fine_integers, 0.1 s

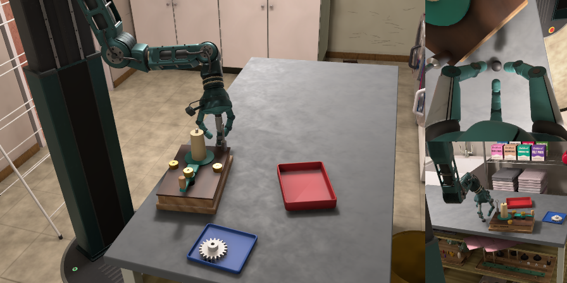R 418 160 49, 0 0 -100, -79 61 0, 36, tips 0 -28 151, 22 13 151, -22 13 150. Base. Camera 1242 -671 747, -61 60 -52, 73 68 -7
41791,16043,4944,13870,-28143,-30,3584,0,-2845,15137,2170,1253,15061,-2179,1258,15048,0,0,0

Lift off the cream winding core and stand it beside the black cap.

42054,15333,10037,13736,-28198,-34,4938,0,-3328,15259,2809,1671,15209,-2908,1686,15277,-1,0,-4
